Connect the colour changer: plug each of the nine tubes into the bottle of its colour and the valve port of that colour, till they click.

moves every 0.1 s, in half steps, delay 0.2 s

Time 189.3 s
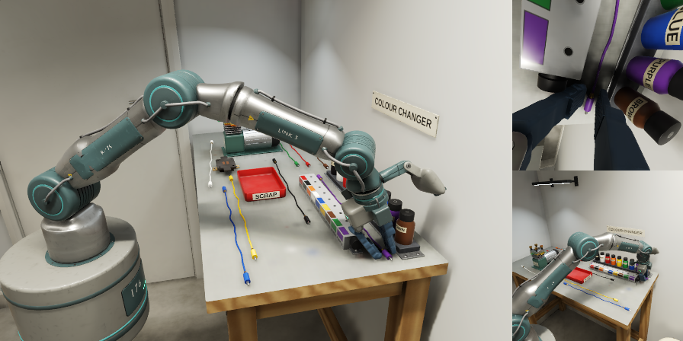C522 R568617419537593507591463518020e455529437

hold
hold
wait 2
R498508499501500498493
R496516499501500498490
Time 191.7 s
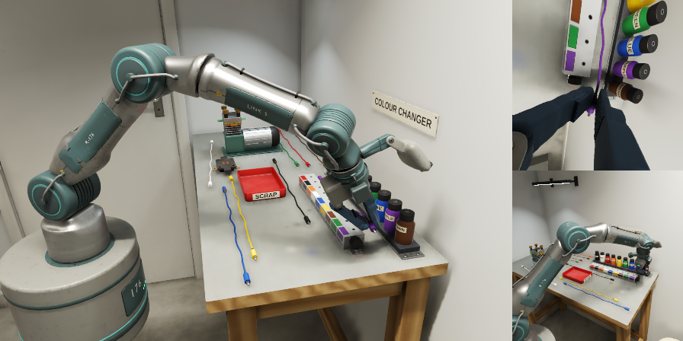C522 R555596419542588522590456502008e443515435

R416396502532512495500
R415396501531510496500
R413398500529508496500
R413400498527508495500
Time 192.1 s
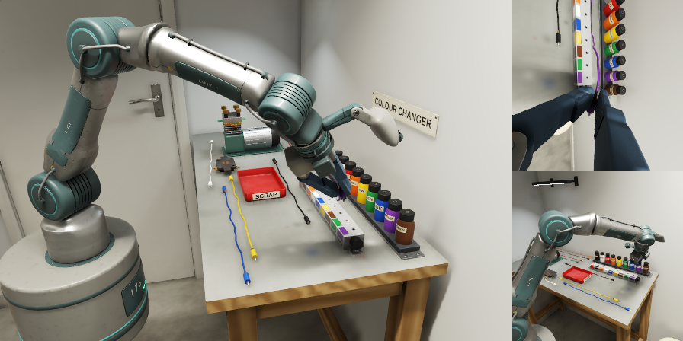C522 R539575419549579537587453483008e425502434

R411400500527510497500
R411400500527508497500
R411400500525508496500
R413402500525508496500
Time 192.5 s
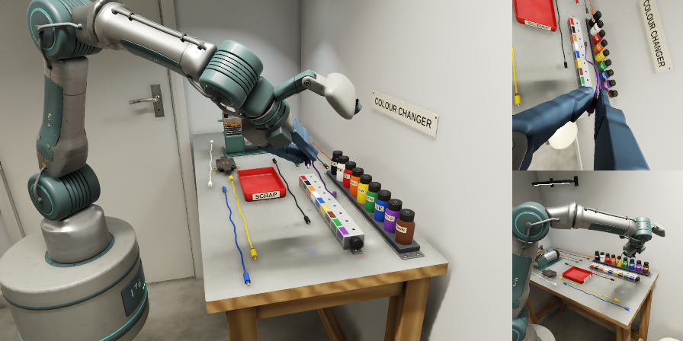C522 R518552418556567549583456467008e404492437

R414406503525508496500
R423418506522508497500
R458456510520506497500
R500502517520504499500
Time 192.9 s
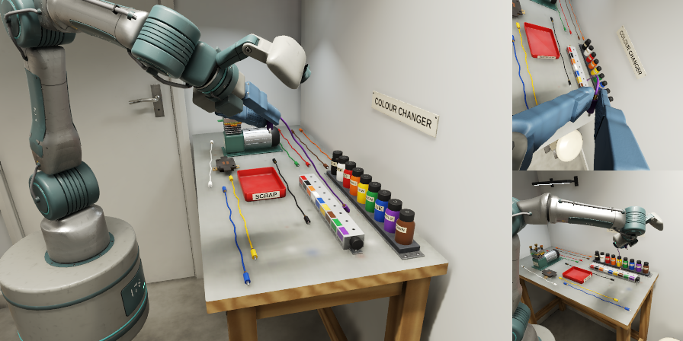C522 R503536418561558555579459455008e392488442

R546548519522506497500
R572576520523508496500
R582588519525510494500
R583590517525512494500
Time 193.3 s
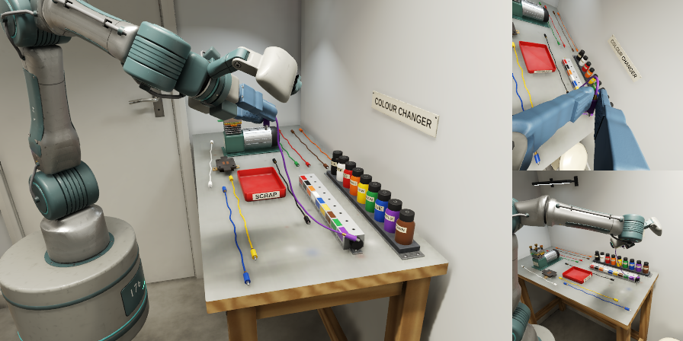C522 R506538421564548560577465446008e391488442

R584590516527512495500
R583590517530514494500
R583592517530514494500
R581592517532514495500
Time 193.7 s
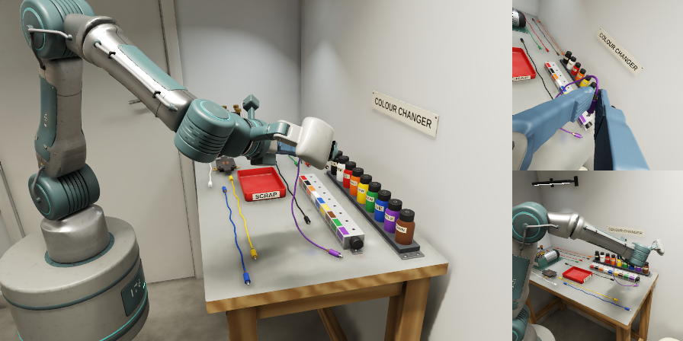C522 R524557424570534563571474435008e406493434

R579592516534514493500
R577594517537516492500
R570596517532514493500
R560592516525512494500
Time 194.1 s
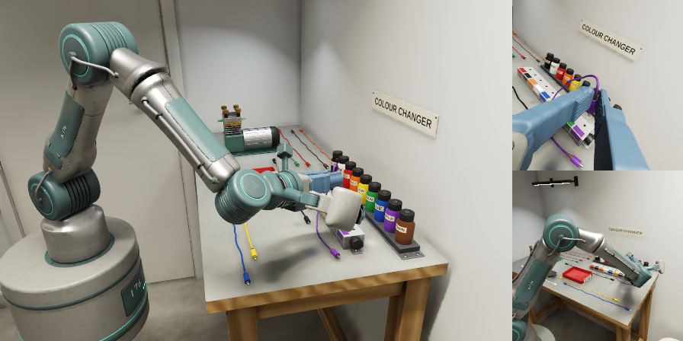C522 R541577427577516562564488424008e425504426

R540572512
R522548510
R506522506
hold
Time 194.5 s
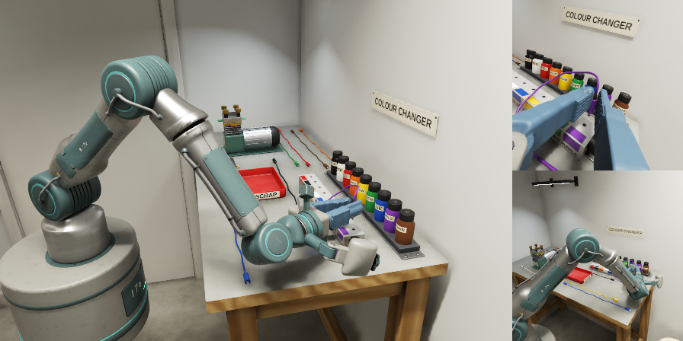C522 R552595430581504558558497419008e443521422

hold
R499498502500500500500
R499498502
hold
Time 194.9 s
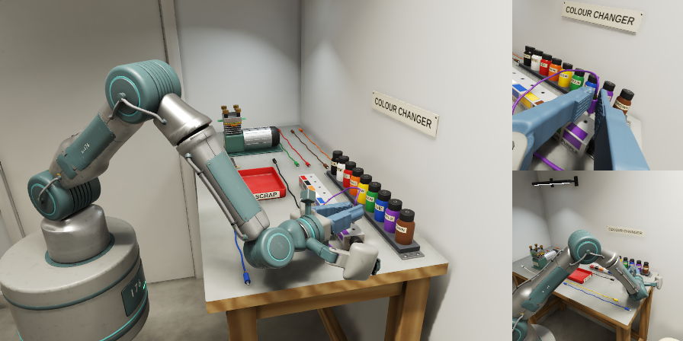C522 R552596430581505558558497419008e444522422

hold
hold
hold
hold
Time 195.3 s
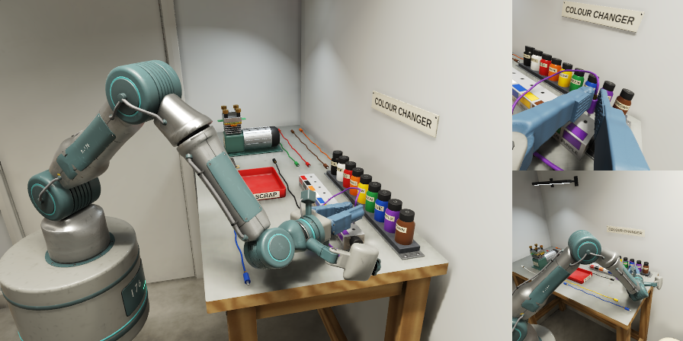C522 R553596430581504558558498419008e444522422

hold
hold
hold
R499496504
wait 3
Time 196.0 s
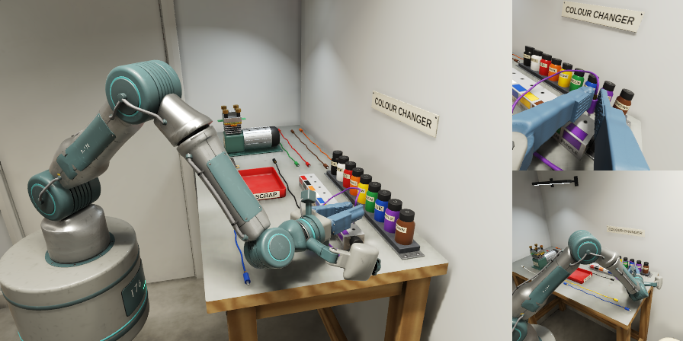C522 R553596431581504558558498419008e444522422

R499506504
R500514506
R500514506
R499510504
R497510501
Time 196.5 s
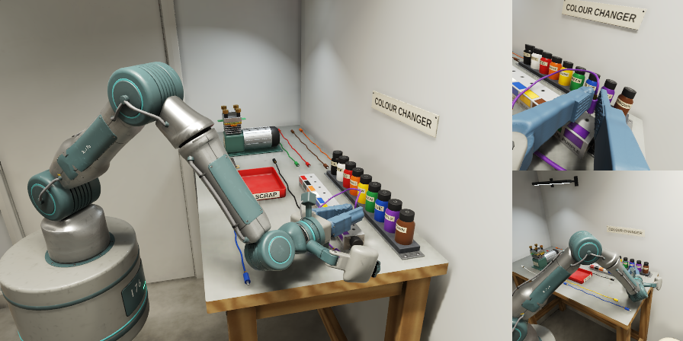C522 R553598431581504558558498419008e445523422

R497510501
R497510501
R497510501
R499516502
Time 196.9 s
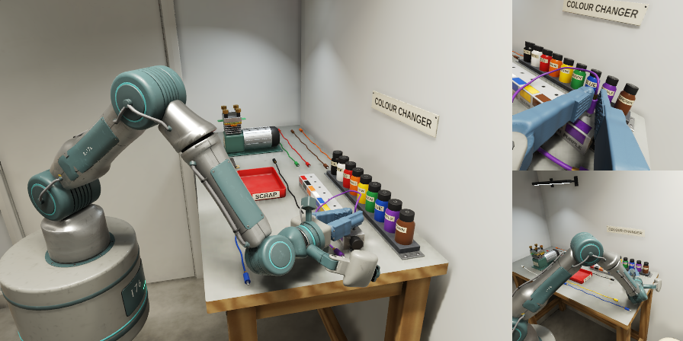C522 R553601431581504558558498419008e446524421

R499520502
hold
hold
hold
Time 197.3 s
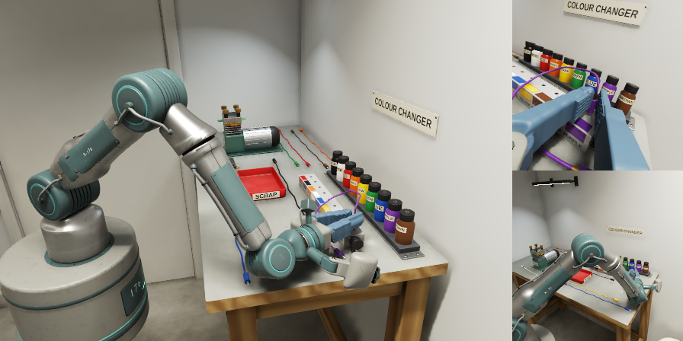C522 R553601431581503558558497419008e447526421

R499522502
R499526502
R499532502
R499534502
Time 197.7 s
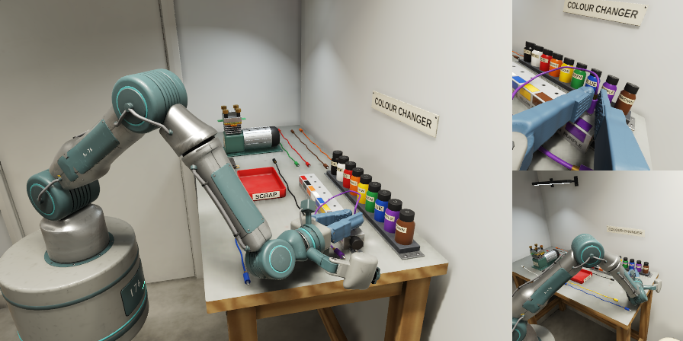C522 R553602431581502558558497419008e447526420

R499534502
hold
R499520502
R499502502
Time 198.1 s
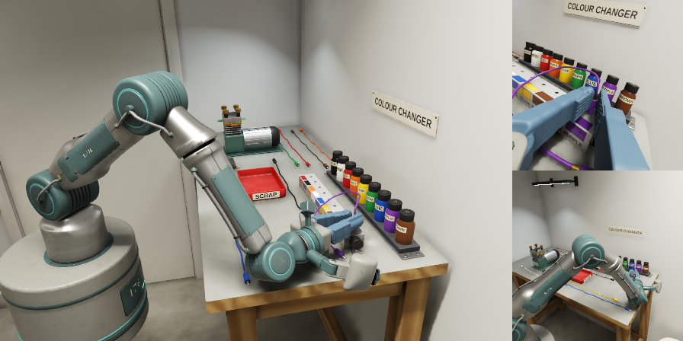C522 R553602431581502558558497419008e448527420

R499496502
R497492501
R497490501
hold
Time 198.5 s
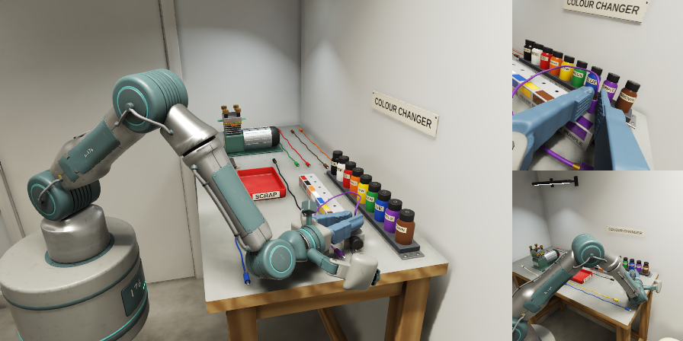C522 R553603431581504558558498419008e447526420

hold
R497496503
hold
R497496503500500500500
hold
R497496501500500500510
R497496501500500500507
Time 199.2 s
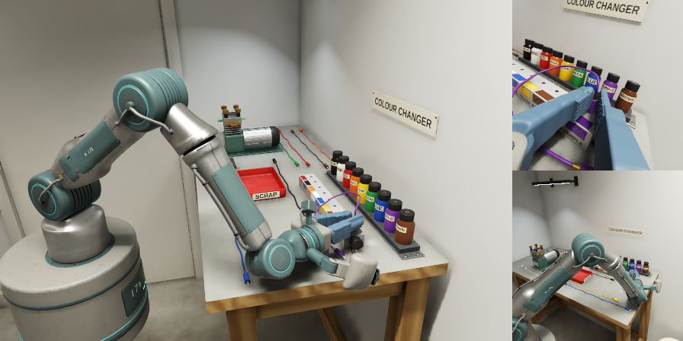C522 R553603431581505558558497419008e447525421

hold
R497498503
hold
hold
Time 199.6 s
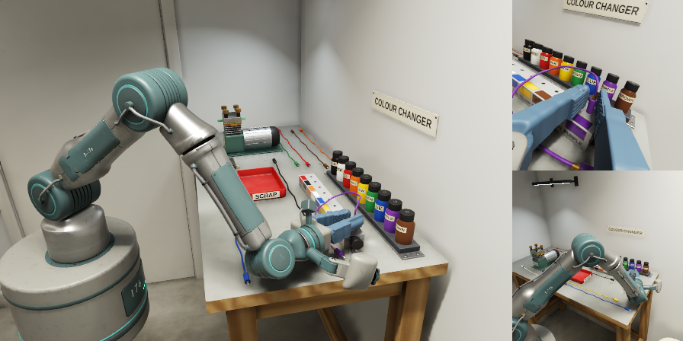C522 R553602431581504558558497419015e447525421

R479492488495500509500
R463484474486500516515
R450474467474492514500
R455472473465482509500
R461474479458476504500
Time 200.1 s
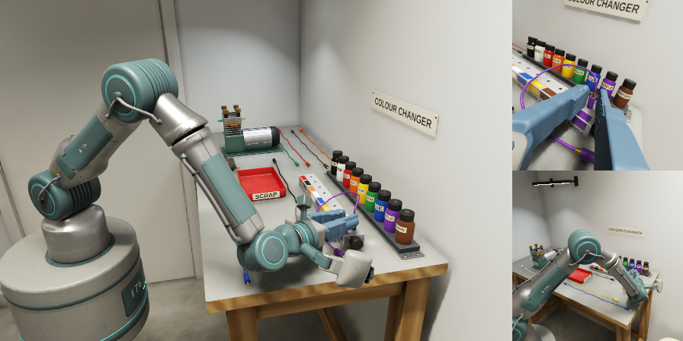C522 R548600427581513557558496419021e442521420

R465472485452472502500
R469474491448470502500
R471474492446472502500
R475476493446472502500
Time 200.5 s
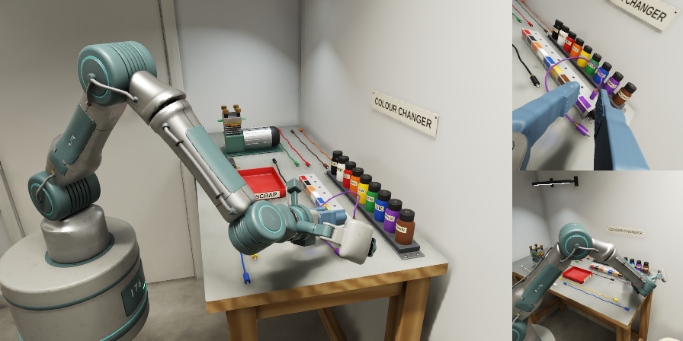C522 R540595423569534563572475435030e434513420

R477478494446474502500
R481482495446474502500
R482484498446474502500
R486490497445472504500
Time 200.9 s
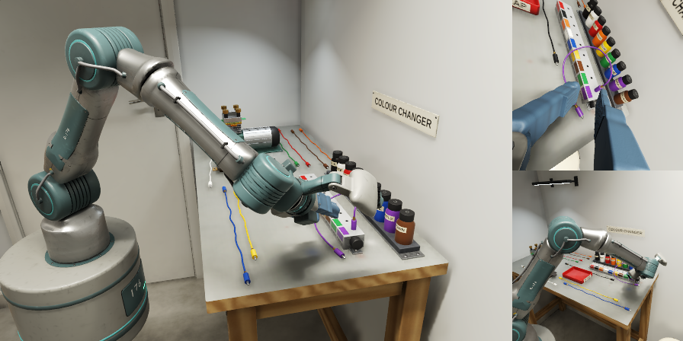C522 R535591421557559557582456464030e428507425

R490494498447472504500
R492500499447472504500
R494506500448472502500
R498512499450470503500
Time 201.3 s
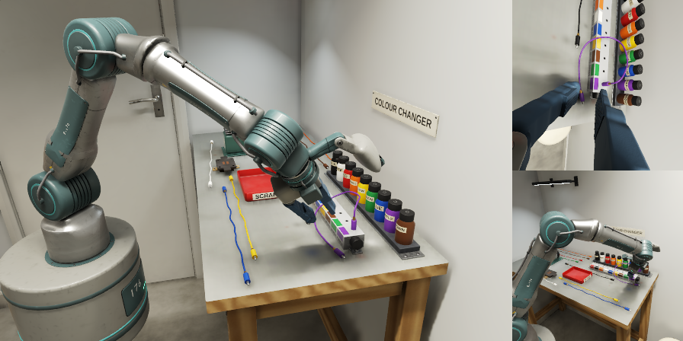C522 R533589420545579541587451499030e425503431

R502516501456472505500
R504516501466480505500
R501514503478488503500
R500508500
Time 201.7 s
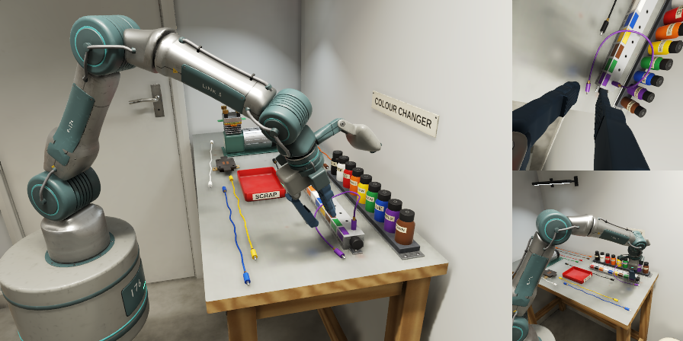C522 R533592420536591520585459532030e425501437

hold
hold
hold
hold
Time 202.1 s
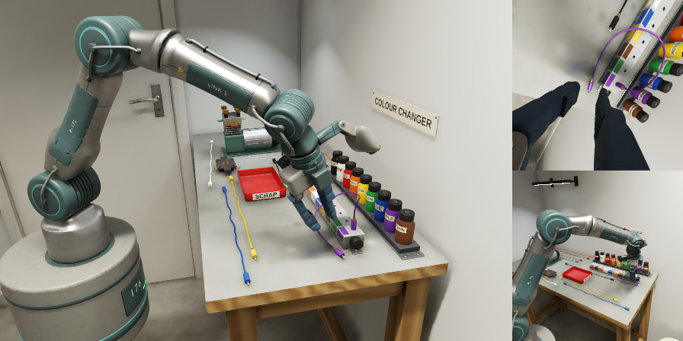C522 R534594420535593516585462538030e427502439

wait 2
R502514505
R511532506500498500500
R518554509
R521562508
R516554508
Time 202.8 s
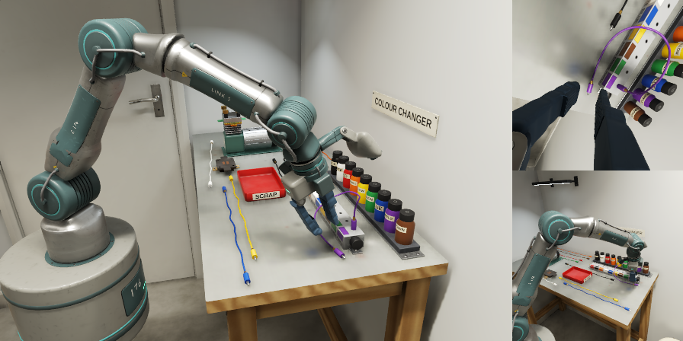C522 R536599420534593516584462538030e429503438

R511534506
R503514503
R499502502
hold
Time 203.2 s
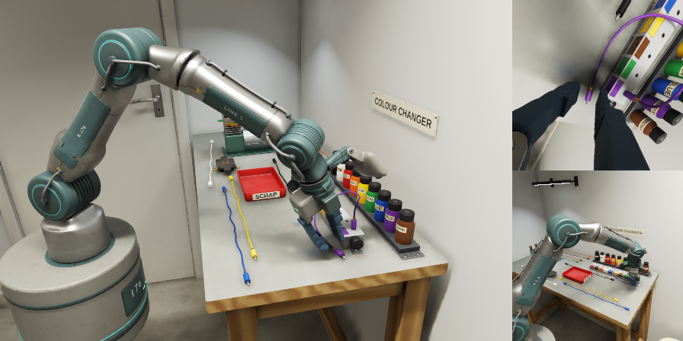C522 R539609422534593516584462538030e435508438

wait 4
R501510503500498500481
R503522503
R507530505
R507526505
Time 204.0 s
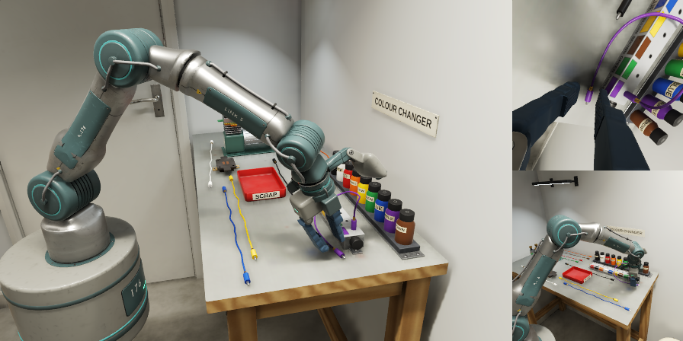C522 R539611422534593516584462539030e436509437

R505522504
R505522504
R504518506
R504516506500500500489
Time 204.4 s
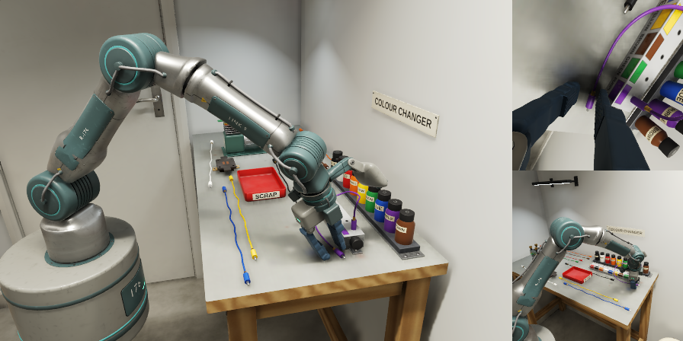C522 R540615422534593516584462539028e438511437

R504516506
R504514506
R499500502500500500500
hold
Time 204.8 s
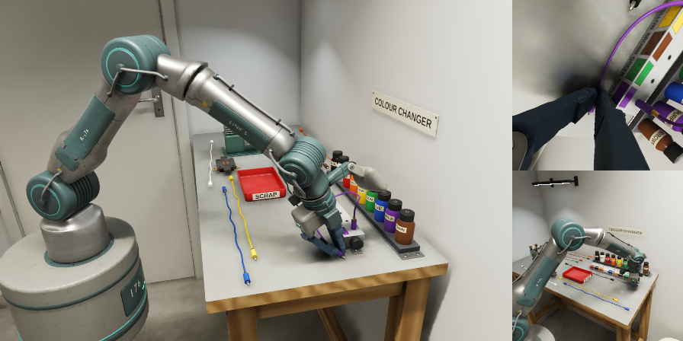C522 R540617422535592516584462539000e439511437

hold
hold
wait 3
R499494502498500499500
hold
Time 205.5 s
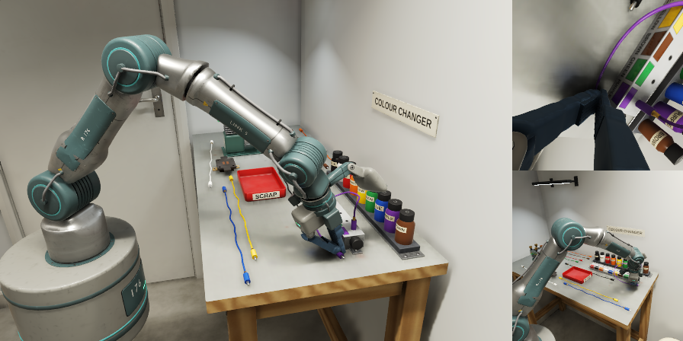C522 R540617422534593516584462539000e439511437

hold
hold
hold
hold
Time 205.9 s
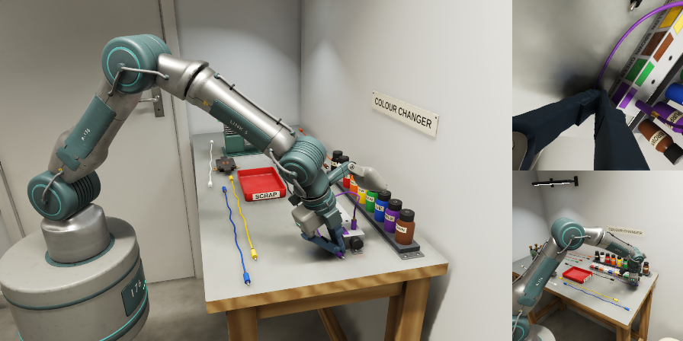C522 R540617422534593516584462540000e438511437

hold
hold
hold
hold
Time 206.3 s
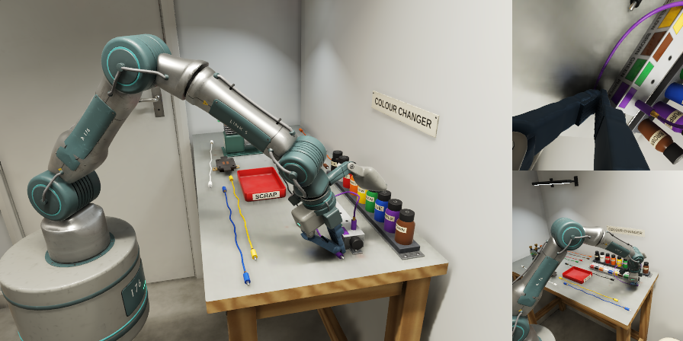C522 R540617422534593516584462540000e438511437

hold
hold
R499486502
R499478502
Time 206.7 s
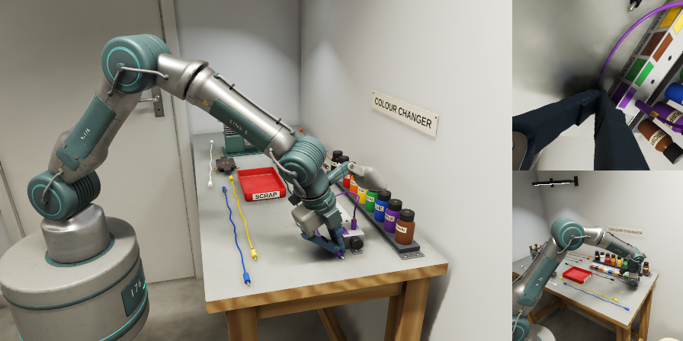C522 R540617422534593516584462540000e438511437

R499476502
R499484502500500500515
hold
R499494502
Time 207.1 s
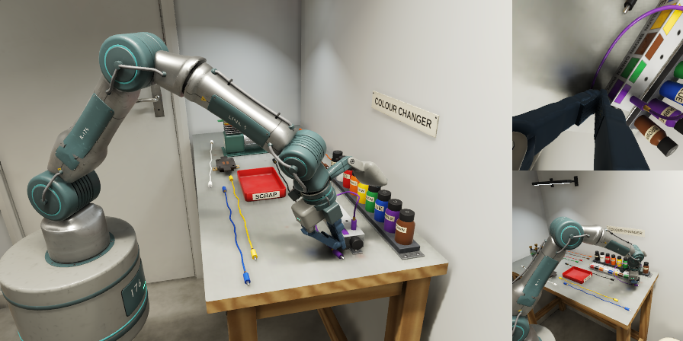C522 R540614422534593516584462539000e437510437

hold
hold
R496494501
R493488502500500500515
